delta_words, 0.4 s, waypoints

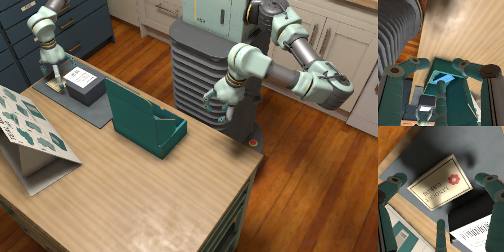R -542 975 1091, 0 100 0, 97 0 -23, 121, tips 0 -69 147, 59 34 147, -60 34 147. L 89 848 765, -25 97 7, 23 13 -96, 44, tips 0 30 146, 26 -15 147, -26 -15 146. Base. Camera 1031, -1 77 64, 100 1 0

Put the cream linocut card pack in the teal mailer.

R down 33 near 1 tipaway 0 open 1t500500500i500500500m500500500 L right 0 open 1i500500500m500500500 B500500500
